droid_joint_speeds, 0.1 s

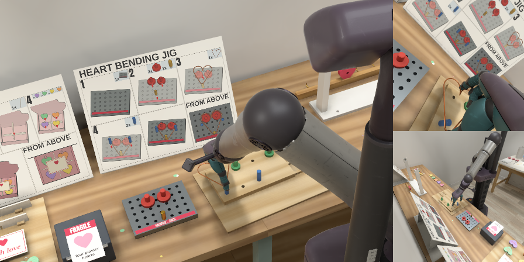R joints -74 46 -39 110 21 3 17, 466 294 84, 1 -9 -100, 98 21 -1, 58, tips 16 -2 124, 15 98 126, 7 44 68, -10 41 61, -22 40 55. Torso joints 662. Camera -531 434 1197, 72 -7 -69, -17 -98 -8

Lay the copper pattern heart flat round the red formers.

[-0.45, 0.43, -0.31, -0.58, 0.09, 0.56, 0.47, 0.55, 0.000, 0.000, 0.000, 0.000, 0.000, 0.000, 0.000, 0.000, 0.000, 0.000, 0.000, 0.000, 0.000, 0.000, 0.000, 0.001]
